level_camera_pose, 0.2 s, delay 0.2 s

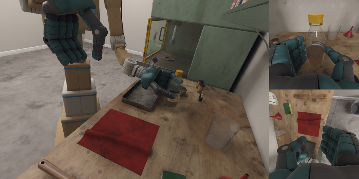R -140 135 426, 25 95 -17, -91 29 29, 56, tips 0 -42 180, 43 40 184, 14 40 184, -14 40 184, -43 40 184. L 230 340 615, 86 21 -46, -47 0 -88, 70, tips 0 52 180, 43 -44 184, 14 -44 184, -14 -44 184, -43 -44 184. Camera 421, 5 50 86, 99 -11 0
R465534356525595483409529529056t500500500i500500500m500500500r500500500l500500500 L558585404586521454453500412070t500500500i500500500m500500500r500500500l500500500

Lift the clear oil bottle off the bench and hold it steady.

Rt500501500 L558585404586521454453500412064i500508500m500508500r500508500l500508500
